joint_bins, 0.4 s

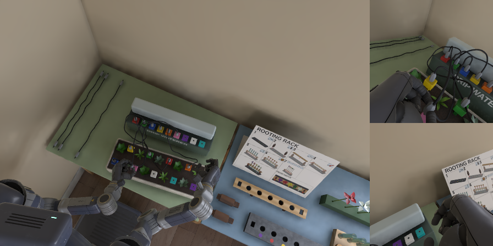R joints 10 29 29 113 24 -93 28, 519 -322 300, 48 57 -66, 77 -64 0, 12, tips 17 28 106, 17 66 108, 7 43 74, -10 40 66, -21 39 59. L joints -83 2 20 105 -56 -85 136, 403 -37 153, 66 -46 -60, -52 -85 8, 0, tips 15 -35 105, 18 -57 108, 6 -45 63, -10 -43 56, -22 -42 51. Torso joints 626. Base. Camera 200 -272 1477, 36 7 -93, 40 -91 8

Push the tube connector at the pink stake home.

128 128 128 128 128 128 128 31 128 128 128 128 128 128 128 128 128 128 128 128 128 128 128 131 131 129 116 128 137 133 0 128 128 128 128 128 128 128 128 128 128 128 128 128 128 128 128 128 128 128
